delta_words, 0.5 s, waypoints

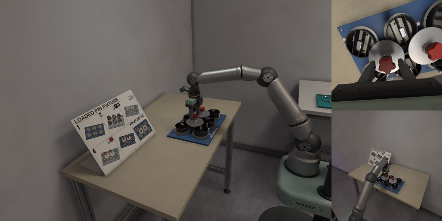R 122 597 1157, 0 100 0, 64 0 77, 55. Base. Camera 699, -3 43 90, 100 8 0

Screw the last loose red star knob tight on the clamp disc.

R right 0 ccw 6 close 25
